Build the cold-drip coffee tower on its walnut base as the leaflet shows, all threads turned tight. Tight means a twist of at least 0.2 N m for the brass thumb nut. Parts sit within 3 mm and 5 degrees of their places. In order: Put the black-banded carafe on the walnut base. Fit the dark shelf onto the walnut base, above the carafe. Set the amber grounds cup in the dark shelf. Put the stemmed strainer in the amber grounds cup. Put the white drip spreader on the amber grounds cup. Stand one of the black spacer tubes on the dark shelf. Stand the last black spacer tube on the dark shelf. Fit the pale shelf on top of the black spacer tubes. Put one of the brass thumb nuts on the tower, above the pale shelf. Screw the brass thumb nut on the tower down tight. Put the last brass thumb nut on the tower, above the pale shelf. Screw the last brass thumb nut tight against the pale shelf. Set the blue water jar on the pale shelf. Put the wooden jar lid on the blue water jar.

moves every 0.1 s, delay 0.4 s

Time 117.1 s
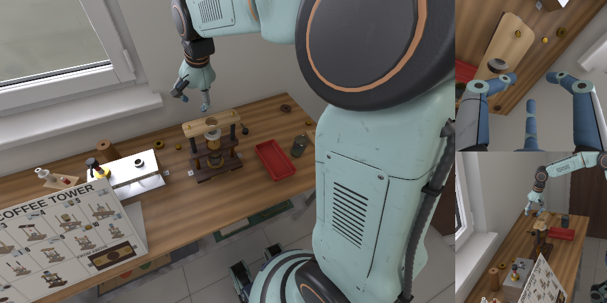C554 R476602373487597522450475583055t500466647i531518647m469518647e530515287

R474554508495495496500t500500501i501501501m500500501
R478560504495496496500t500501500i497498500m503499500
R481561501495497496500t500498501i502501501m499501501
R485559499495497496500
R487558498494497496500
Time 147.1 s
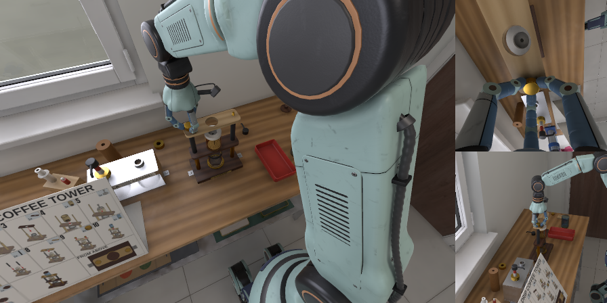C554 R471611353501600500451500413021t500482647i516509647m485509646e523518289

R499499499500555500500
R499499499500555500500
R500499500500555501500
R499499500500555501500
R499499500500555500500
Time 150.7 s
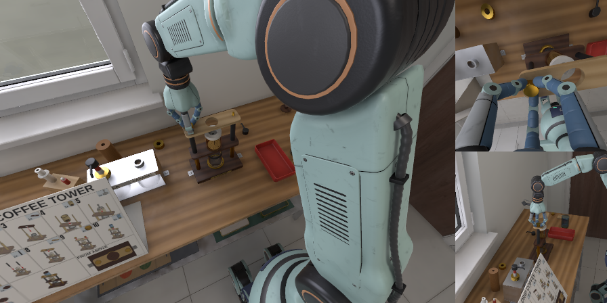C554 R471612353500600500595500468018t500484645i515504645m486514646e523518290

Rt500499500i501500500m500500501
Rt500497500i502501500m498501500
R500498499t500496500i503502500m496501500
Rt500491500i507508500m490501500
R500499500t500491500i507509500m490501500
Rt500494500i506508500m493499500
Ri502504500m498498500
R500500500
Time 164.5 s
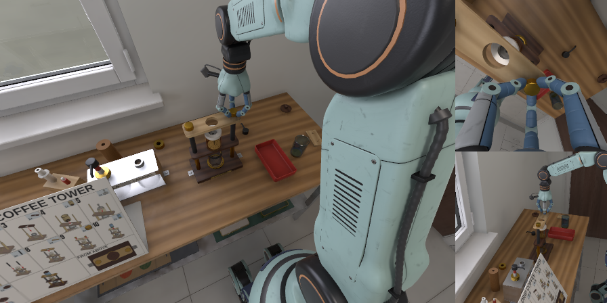C554 R506611368500600499588500548020t500483646i517509646m485510646e534516291

R500500500500558499500
R501500500501554500500t500510495i486493492m513493493
R501500500501533500500t500503499i495497498m504497498
R500500500500512500500t500499500i501501500m499501500
Rt500497500i503502500m497502500
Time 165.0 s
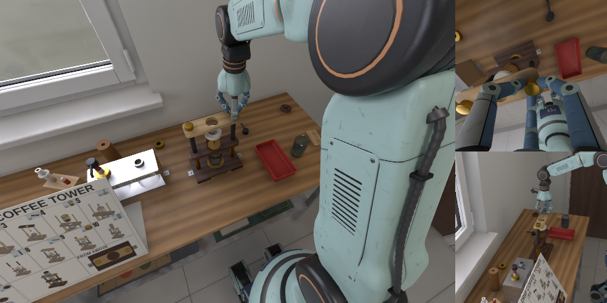C554 R505611368500600499576499435020t500483646i517509646m485510646e534516292

Rt500496500i503502500m496502500
hold
Rt500497500
Rt500498500i501501500m498501500
Rt500498500
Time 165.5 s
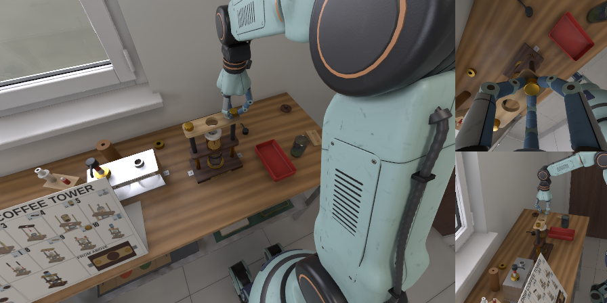C554 R505611368500600500553500415026t500480646i519510646m483511646e534516291

hold
R500500500500496500500i501501501m499500501
R500500500500477500500
R500500500500457500500t500499500
R500500500500447500500
R500500500500445500500
R500500500500444500500
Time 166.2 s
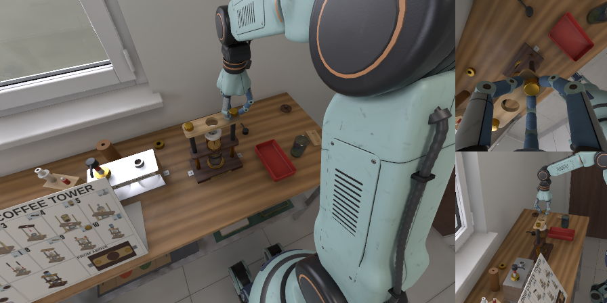C554 R505611368500600500556500417033t500476646i521512646m479513646e534516291

R500500499500444500500
R500500499500445500500
R500500500500446500500
R500500500500445500500
R500500500500445500500
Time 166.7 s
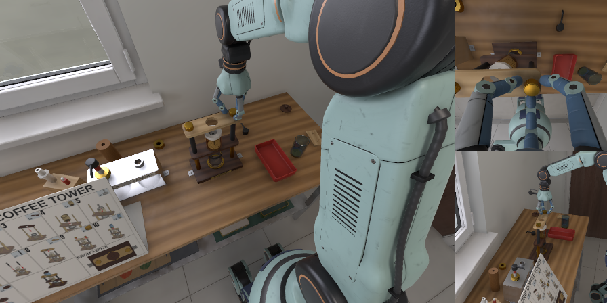C554 R505611368500600499600500496035t500475646i522513647m479513647e534516291

R500500500500444500500
R500500500500445500500
R500500500499445500500
R500500500499445500500
R500500500500445500500
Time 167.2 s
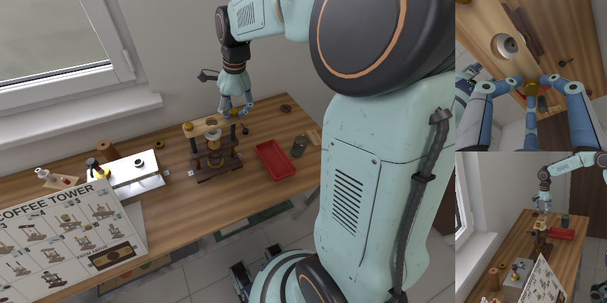C554 R505611368500600500545500589035t500475646i522513647m479513647e534516291

R500500500500445500500
R500500500500444500500
R500500500500444500500
R500500500500445500500
R500500500500445500500
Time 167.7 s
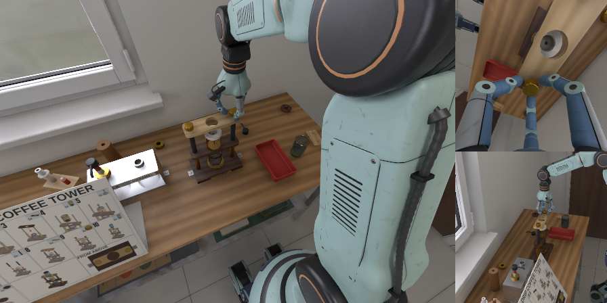C554 R505611368500600499455501589035t500475646i522513647m479512647e534516291

R500500500500445500500
R500500500500445500500
R500500499500445500500
R500500499500444500500
R500500500500445500500
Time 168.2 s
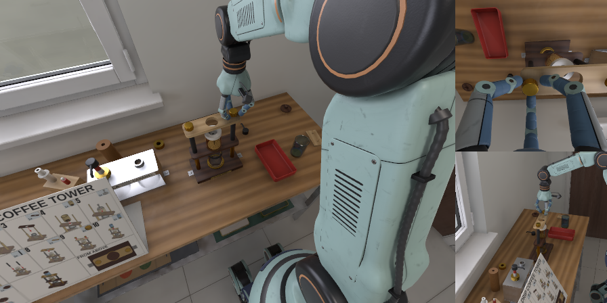C554 R505611368500600500400500496035t500475646i522513647m479513647e534516291

R500500500500446500500t500504501i495497500m505497500
R500500500500445500500
R500500500500448500500t500505500i495497499m505497499
R500500500500467500500t500506500i495497500m505497500
Rt500506500i495497500m505497500
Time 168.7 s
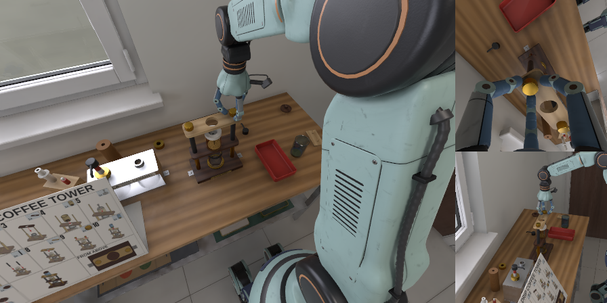C554 R505611367500600500444500417035t500475646i522513647m479512647e534516291

Rt500501500i499499500m501500500
Rt500506496i492495495m508496495
R500501500500504500500t500512493i485491491m515492491
R500500500500523500500t500517492i481488488m519489488
R500499500500544500500
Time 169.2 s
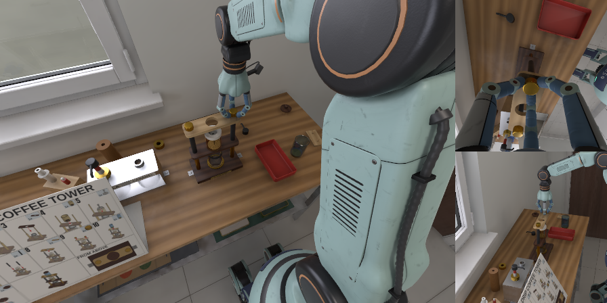C554 R505611367500600499511499401023t500480648i517510648m484509647e534516291

R500499500500553500500t500515493m517489490
R500499500500555500500
R501499499500555499500
R501500499500555499500
R500500499500555500500
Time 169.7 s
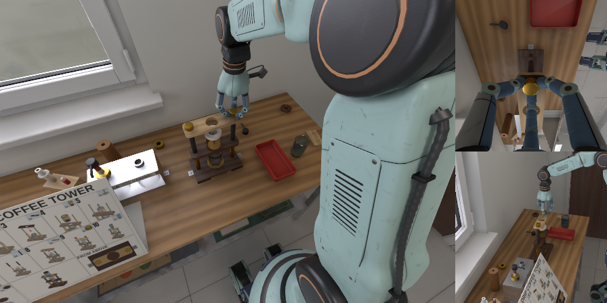C554 R505611367500600499467500406020t500481646i515509646m486509646e534516291

R501499499500555500500
R501499499500554500500
R500500498500555500500
R500500498500556500500i484488490m517488489
R500499498500555500500
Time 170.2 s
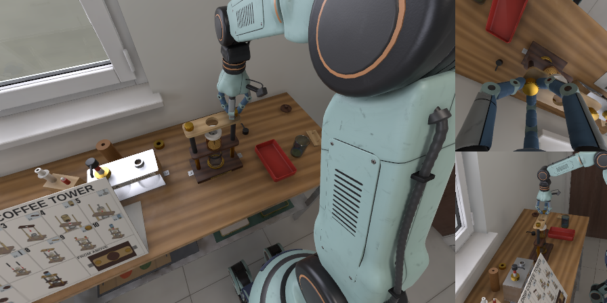C554 R505611368501600500404500471020t500481646i515509646m486509646e534516291

R500499498500555500500
R500500498500555500500
R500500498500556500500
R499499498500555500500
R499499498500554500500
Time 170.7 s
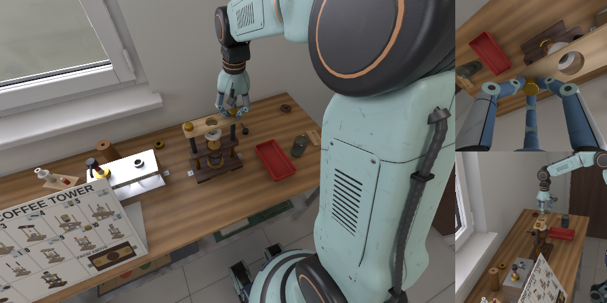C554 R506611368501600500433501574020t500481646i515510646m485509646e534516291

R499500498500555501500
R499500498500556501500
R498499498500555500500
R498499498500555500500i484487489
R498500499500555500500
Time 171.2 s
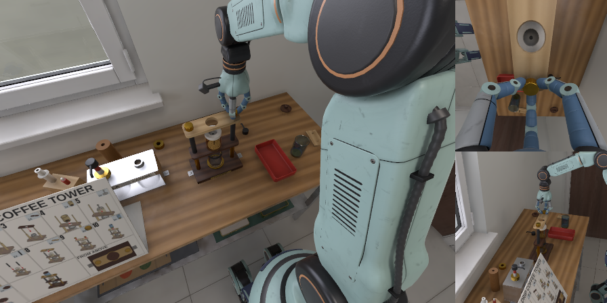C554 R506611368501600499520500598020t500481646i515510646m485509646e534516291

R498499499500555500500
R498499499500555500500
R498499500501555500500
R499499500501555500500
R499499500500555500500
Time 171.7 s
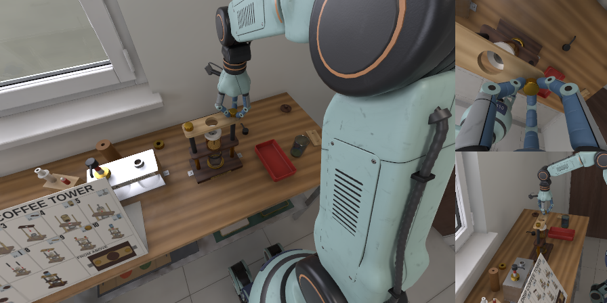C554 R506612368500600499598500522020t500482646i515510646m486509646e534516291

R499499500500551500500t500511495i487490492m512490492
R499499500500533500500t500504499i495497498m504496498
R499499500500512500500t500499500i501501500m499501500
Rt500497500i502502500m497502500
Rt500495500i504502500m496502500
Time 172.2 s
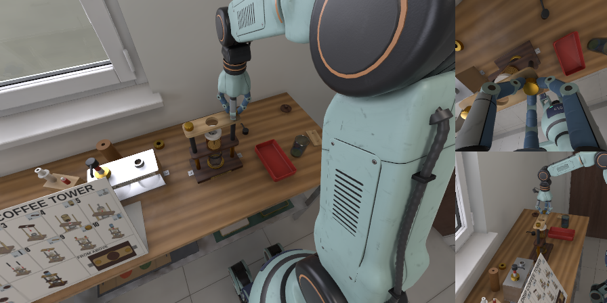C554 R506612367500600499569499428020t500482646i516509646m486509646e534516291

Rt500495500i504502500m493502500
Rt500497500
Rm496501500
hold
hold
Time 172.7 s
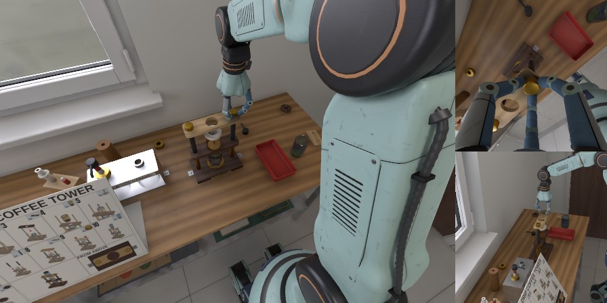C554 R505611367500600499554499416027t500478647i519511647m484511646e534516291

R500500500500496500500
R500500500500477500500
R500500500500457500500
R500500500500447500500
R500500500500445500500
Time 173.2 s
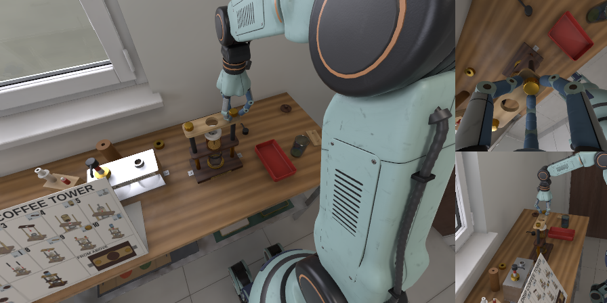C554 R505611367500600499556499417035t500475647i522513647m478513646e534516291

R500500500500445500500
R500500500500445500500
R500500500500445500500
R500500500499445500500
R500500500499445500500
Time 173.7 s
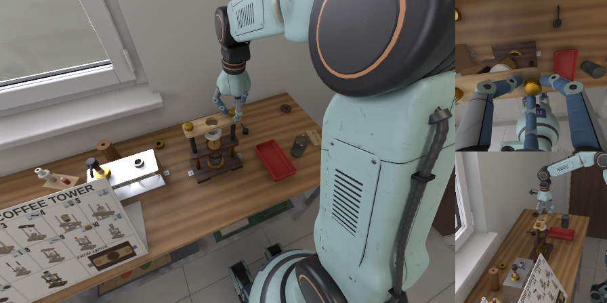C554 R505611367501600499599499486035t500475647i522513647m478513646e534516291

R500500500500445500500
R500500500500445500500
R500500500499445500500
R500500500499445500500
R500500500500445501500
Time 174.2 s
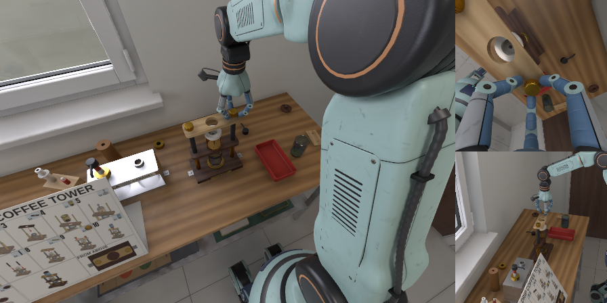C554 R505611367501600499562500578035t500475647i522513647m478513646e534516291

R500500500500445501500
R501500500500445500500
R500500500500445499500
R500500500500445500500
R500500500499444500500
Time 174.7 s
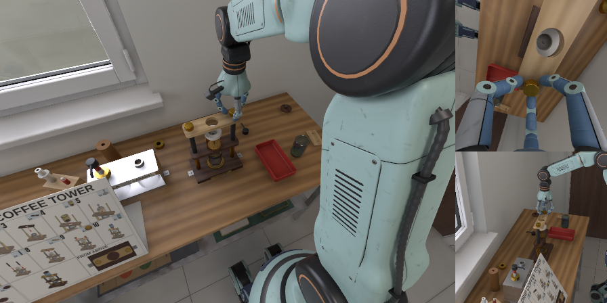C554 R505611367500600500455500589035t500475647i522513647m478513646e534516291

R500500500500444500500
R500500500500445500500
R500500500500445500500
R500500500500446500500
R500500500500446500500
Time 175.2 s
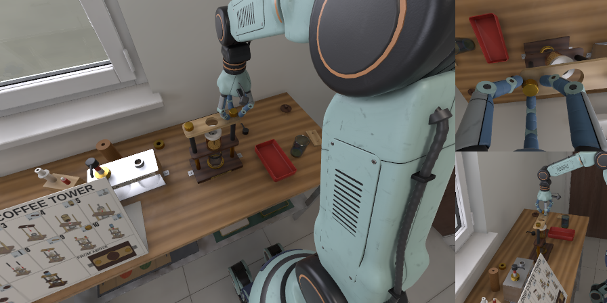C554 R506611367500600499401501516035t500475647i522513647m478513646e534516291

R500500500500445500500
R500500500500444500500t500505500i495497500m504498500
R500500500500444500500
R500500500500449500500t500505500i495497500m504498500
R500500500500469500500t500503500i495497500m504497500
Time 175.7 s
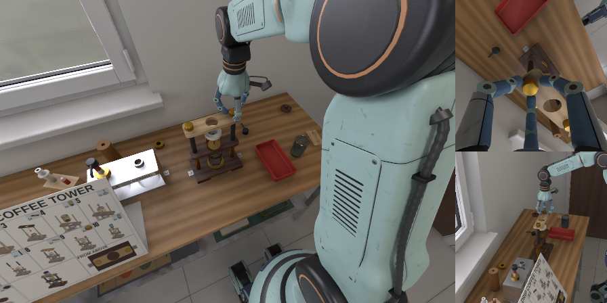C554 R506611367500600500435500424035t500475647i522513647m478513646e534516291

R500500500500489500500t500500499i499499499m504497500
R499500500500498500500t500500499m504497500
R499500500i500499499m502499500
R500500500500504500500t500508498i491494496m506497497
R500500500500523500500t500513495i483490492m512493493
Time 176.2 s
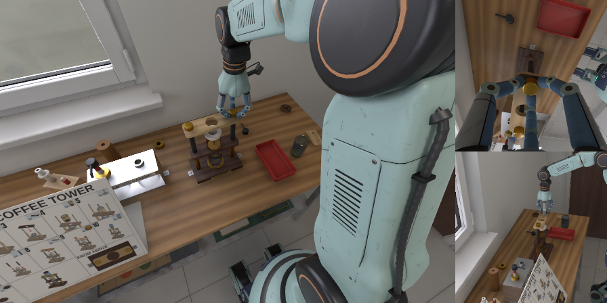C554 R506611367500600500511499401024t500479647i517510648m483510647e534516291

R500500500500544500500
R500500500500554500500
R500499500500555500500t500513494i483490491m512491492
R500499500500555500500t500514494i482489490m514490491
R500500500500555500500t500516493i480488489m516489490
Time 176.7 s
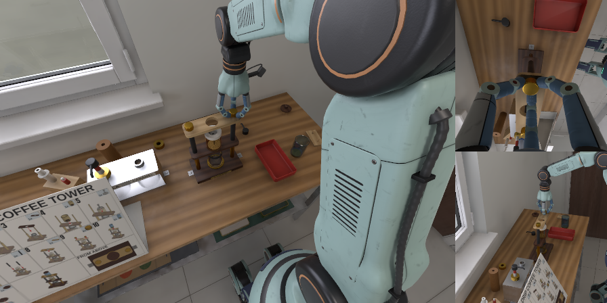C554 R506611367500600499477500403021t500480646i516509647m486509646e534516291

R500499499500555500500i481488489
R501499499500555500500
R501499499500554500500
R501499499500556500500
R500499499500556500500
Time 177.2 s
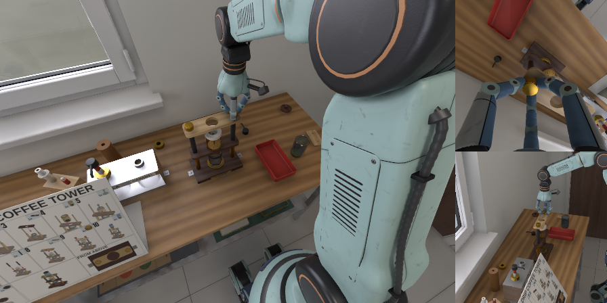C554 R505611368500600500404500471020t500481647i515509647m486509646e534516291

R500499498500555500500
R500499498500555500500
R500499498500555500500
R500499498500555500500i482487489m517488489
R500499498500556500500
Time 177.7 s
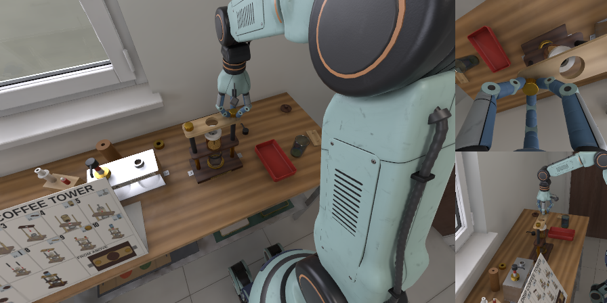C554 R505612368500600500426500567020t500481646i514510647m485509646e534516291

R499499498500555500500
R499499498500554500500
R499499498500555500500
R499499498500555500500
R499499498500555500500
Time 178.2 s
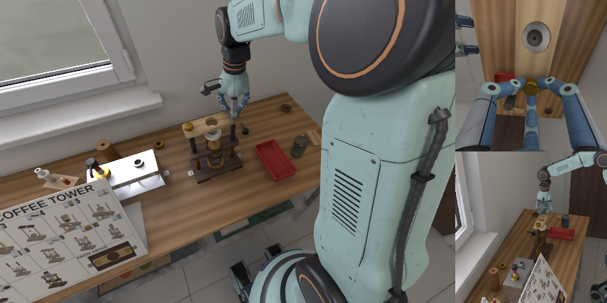C554 R506612368501600500511500599020t500482646i515510647m486509646e534516291

R499499498500555500500
R499499499500555500500
R498499499500555500500
R498499499500555500500
R499499499500555500500
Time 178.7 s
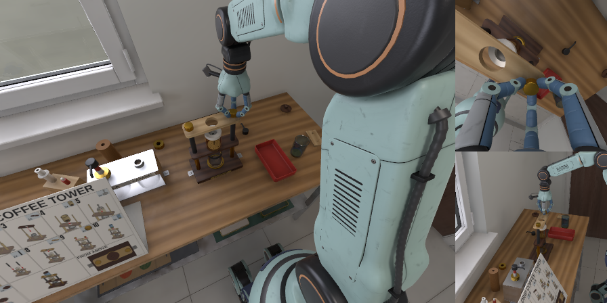C554 R506612368500600499591500541020t500482646i515510647m486510646e534516291

R499499499500556500500m515486489
R499499500500552500500t500511495i485490492m512490492
R499499500500533500500t500504498i495497498m504497498
Rt500499500i501501500m499501500
R499499500t500497500i502502500m497502500
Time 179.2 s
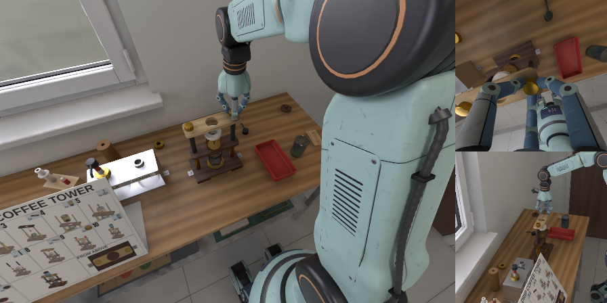C554 R506612367500600499575499434020t500481647i516509647m486509646e534516291

Rt500496500i504503500m495502500
Rt500495500i505503499m493502500
Rt500497500i504502499m495502500
Ri502501500
Rm499500500
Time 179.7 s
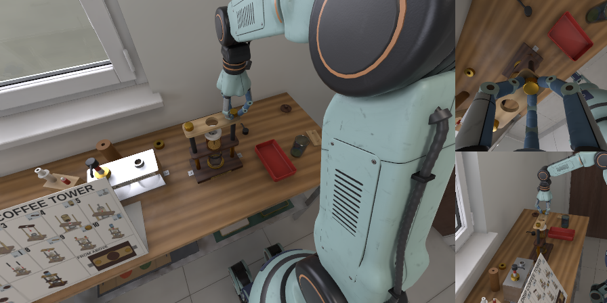C554 R506611367500600499554499416027t500478647i519511647m484511646e534516291

hold
R500500500500496500500
R500500500500477500500
R500500500500457500500
R500500500500447500500
R500500500500446500500
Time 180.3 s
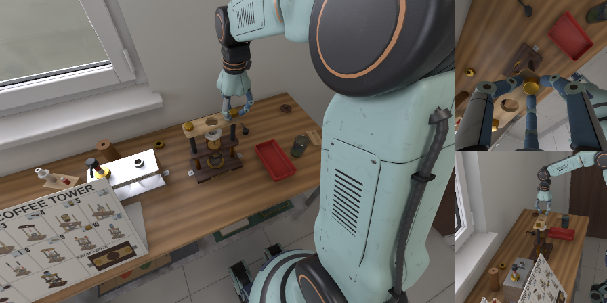C554 R506611367500600499554499416035t500475647i522513647m479513646e534516291

R500500500500444500500i500499500
R500500500500445500500
R500500500499445500500
R500500500499445500500
R500500500500445500500
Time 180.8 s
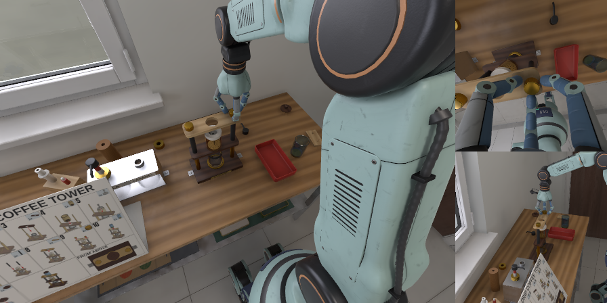C554 R506611367501600500599499485035t500475647i522513647m479513646e534516291

R500500500500445500500
R500500500499445500500
R500500500499445500500
R500500500500445501500
R500500500500445501500
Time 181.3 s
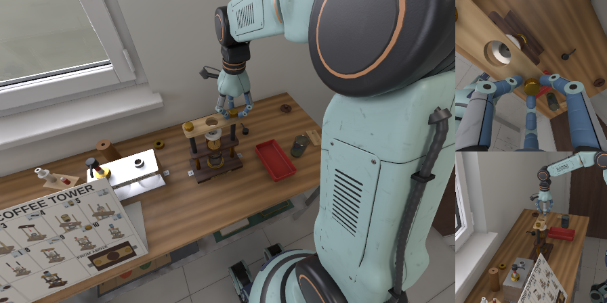C554 R506611367501600500570500571035t500475647i522512647m479513646e534516291

R500500500500445500500
R500500500500445500500
R500500500500445500500
R500500500500446500500
R500500500500445499500
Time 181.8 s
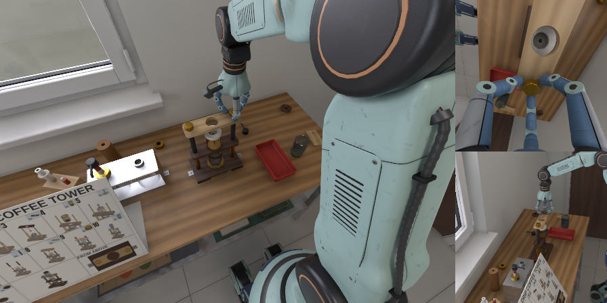C554 R505611367500600500474500597035t500475647i522512647m479513646e534516291

R500500500500444499500
R500500500499445500500
R500500500499445500500
R500500500500446500500
R500500500500445500500
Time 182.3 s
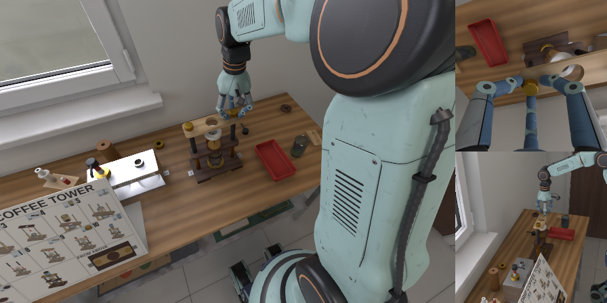C554 R506611367500600500404500527035t500475647i522512647m479513646e534516291

R500500500500444500500
R500500500500445500500t500506500i495497500m503498501
R500500500500445500500
R500500500500449500500t500506500i495497500m504498500
R500500500499468500500t500501500i494497500m505497500
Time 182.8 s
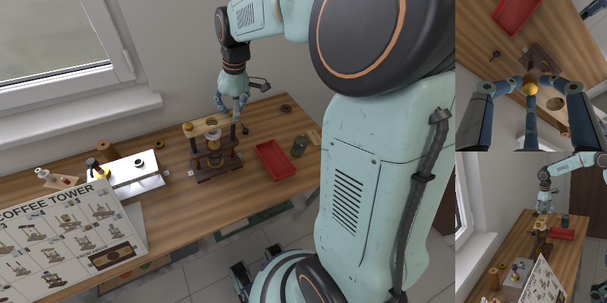C554 R506611367501600499436500423035t500475647i522512647m479513646e534516291

R500500499499489500500i494497499m505497499
Ri499499499m505497500
R499500500t500505498i495497497m504498498
R499500500500504500500t500512495i488494493m510495494
R500500500501523500500t500514494i484491492m513493492
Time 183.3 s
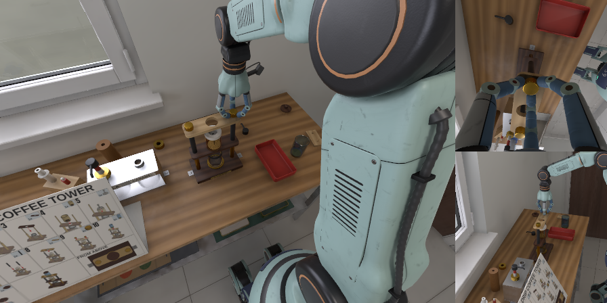C554 R506611368501600499510499400025t500479647i517510647m483510647e534516291

R500500500501544500500
R500499499500554500500
R500499500500556500500t500514494i483491491m514491492
R500499500500555500500t500515493i481490490m516491491
R500499499500555500500t500517492i479489488m518490489
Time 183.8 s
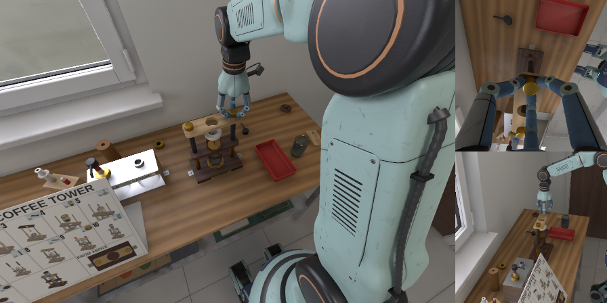C554 R506611367501600499497499400021t500480647i516509647m485509646e534516291

R500499499500555500500i480489488
R500499499500555500500
R500499499500555500500
R500499499500555500500
R500499499500554500500
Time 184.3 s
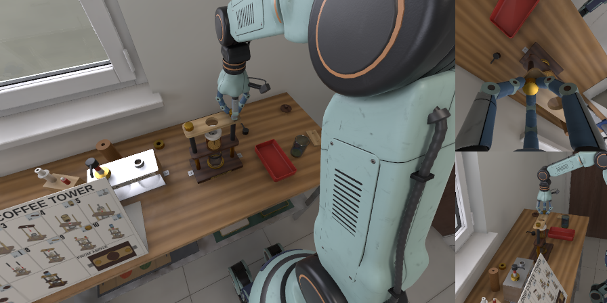C554 R506612367501600499408500461020t500480647i515508647m485509646e534516291

R500499499500555500500
R500499498500555500500
R500499498500555500500
R499499499500555500500
R499499499500554499500
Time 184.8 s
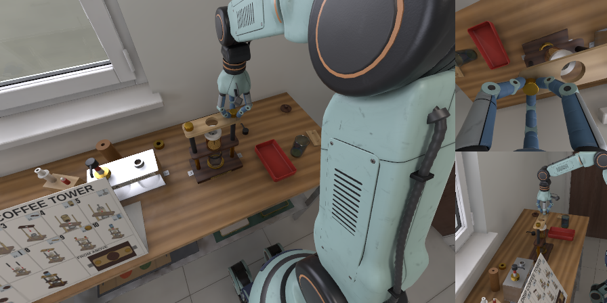C554 R506612368500600499420501559020t500481647i515509647m485509646e534516291

R499499499500555499500
R499499499501555500500
R500499499501556500500
R500499499500555500500
R499499499500555500500
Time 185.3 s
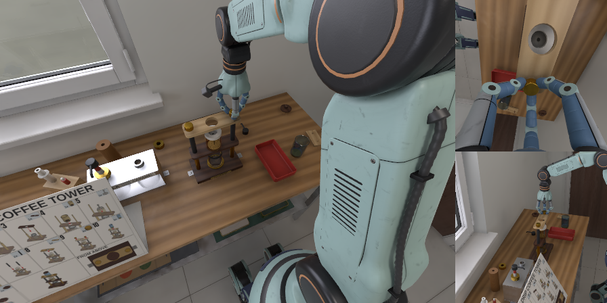C554 R506612368501600499510501600020t500482646i515509647m485510646e534516291

R499499499500555500500t500515493m518487489
R500499499500555500500
R500499499500555500500t500514493i478491488m517484488
R499499499500555500500i477494488m515483489
R499499499500555500500i476496488
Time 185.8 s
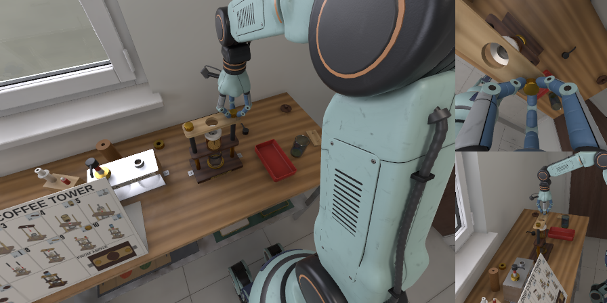C554 R506612368500600500586500550020t500482646i516508647m486511646e534516291

R499498499500555500500
R499498499500552500500t500511495i483494492m512489492
R500500499500491500500t500504499i493500498m503495498
Rt500499500i500502500m497499500
Rt500497500i503502500m497501500
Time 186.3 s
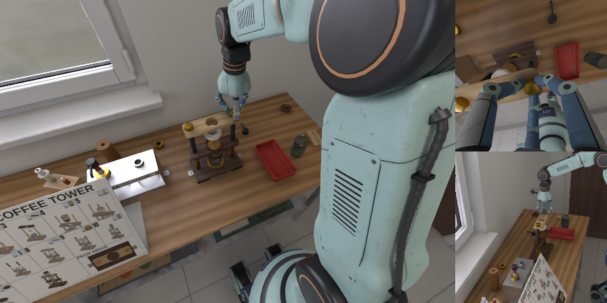C554 R506612367500600500582500443020t500482646i518504646m489513646e534516291

Rt500496500i505502500m496503500
Rt500494500i505505500m493502500
Rt500494500i502505500m494500501
R500500501t500494500i500504500m495498501
R500499501i499503500m498498500
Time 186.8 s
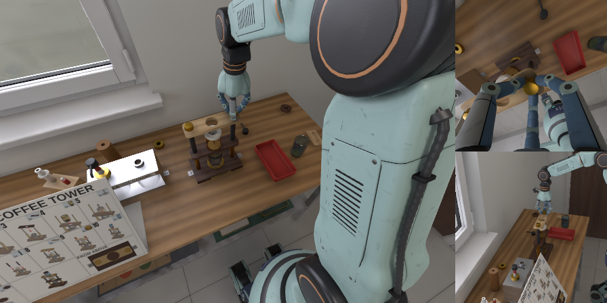C554 R506612367500600500580500440025t500480647i520506647m486514646e534516291

R500498500t500501500m498498500
hold
R500499500
hold
hold
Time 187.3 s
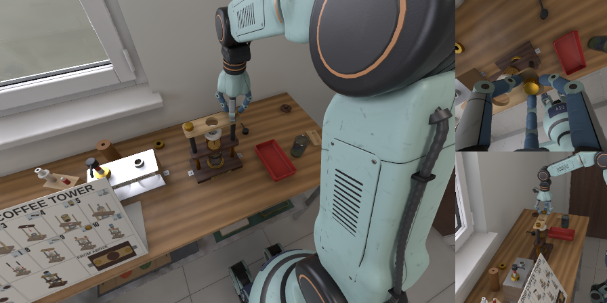C554 R506611368500600500580500441036t500472647i522511647m479513647e534516291

hold
R500500500500481500500
R500500500500462500500
R500500500500455500500
R500500500500456500500
R500500500500456500500
